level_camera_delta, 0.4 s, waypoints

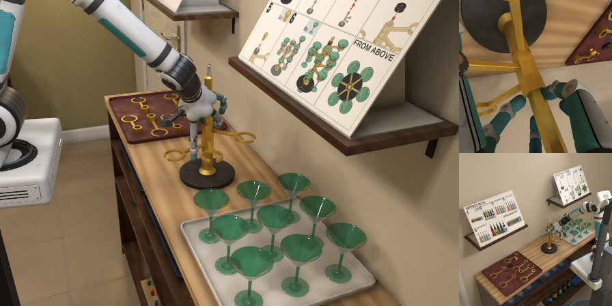R -39 540 1156, 28 77 58, 25 -64 73, 125, tips 0 -122 125, 18 4 143, 26 36 146, -26 36 147, -21 -7 148. Base. Camera 1587, 2 49 87, 100 -4 0

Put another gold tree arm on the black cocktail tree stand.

R502504500499500500499t500500500i508494497m500500500r500500499l492497499 B500500500
